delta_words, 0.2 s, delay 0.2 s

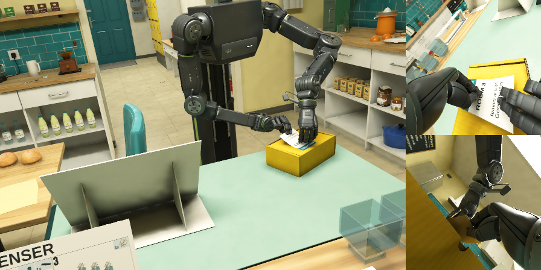R 268 525 1177, 24 37 -90, 26 -91 -31, 0, tips 12 35 104, 20 45 105, 4 44 104, -9 36 47, -18 35 43. L 309 535 1128, -4 99 15, 18 -14 97, 0, tips 12 -42 99, 20 -40 105, 3 -40 105, -11 -42 102, -23 -44 92. Base. Camera 636, -4 39 92, 99 11 0

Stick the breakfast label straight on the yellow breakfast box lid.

R right 0t500508498i499497499m500496498r500499500l500500500 L right 7 down 9 near 5 tipaway 0t497506501i501498501m500499500r500500500l500500500 B500500500
